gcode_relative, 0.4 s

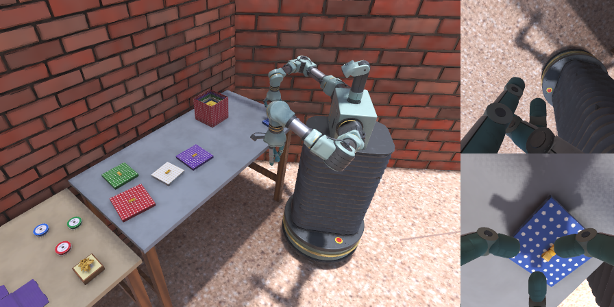R 435 -273 899, 0 0 -100, -87 50 -1, 36, tips 0 -26 132, 22 13 132, -22 13 132. L 402 422 1085, 0 0 -100, 69 -72 0, 32, tips 0 -34 130, 16 -14 157, -15 -7 155. Base. Camera 409 1422 1936, 14 -75 -64, -98 -17 -1

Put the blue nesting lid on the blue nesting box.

T1 G91 G1 X-17.7 Y29.2 Z-13.5 A0.0 B-0.5 C-8.2 S35.7
T2 G91 G1 X0.1 Y0.4 Z-0.2 A0.0 B0.0 C0.0 S32.4
